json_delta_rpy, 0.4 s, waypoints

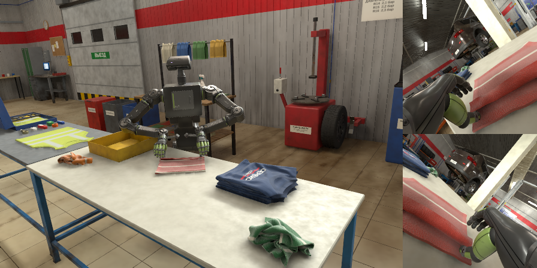R 504 -139 36, 58 -3 -81, 81 -3 59, 51, tips 15 14 124, 22 80 126, 5 80 126, -13 80 123, -29 81 111. L 506 113 36, 57 3 -82, -82 -5 -57, 52, tips 15 -14 125, 21 -81 126, 4 -81 126, -14 -80 122, -28 -83 110. Base. Camera 2331 126 729, -96 0 -29, 2 100 -6

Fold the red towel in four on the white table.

{"right": {"position": {"x": -4.7, "y": 0.3, "z": 2.9}, "rotation": {"roll": 0.1, "pitch": 3.0, "yaw": 0.0}, "grip": 0.64, "thumb": {"thumb_x": -0.2, "thumb_y": -6.7, "thumb_z": -0.1}, "index": {"index_x": -0.7, "index_y": 5.0, "index_z": -0.6}, "middle": {"middle_x": -0.9, "middle_y": 4.7, "middle_z": -0.8}, "ring": {"ring_x": 0.9, "ring_y": 5.0, "ring_z": -1.7}, "little": {"little_x": 1.4, "little_y": 5.1, "little_z": -1.9}}, "left": {"position": {"x": -5.0, "y": -0.1, "z": 2.3}, "rotation": {"roll": 0.0, "pitch": 3.1, "yaw": 0.0}, "grip": 0.64, "thumb": {"thumb_x": 0.1, "thumb_y": 6.0, "thumb_z": -0.3}, "index": {"index_x": -0.1, "index_y": -4.5, "index_z": -0.9}, "middle": {"middle_x": 0.0, "middle_y": -2.4, "middle_z": -0.4}, "ring": {"ring_x": 1.8, "ring_y": -5.0, "ring_z": -0.6}, "little": {"little_x": 1.1, "little_y": -3.0, "little_z": -1.1}}, "base": {"forward": -0.1, "left": 0.0, "turn_left": 0.0}}
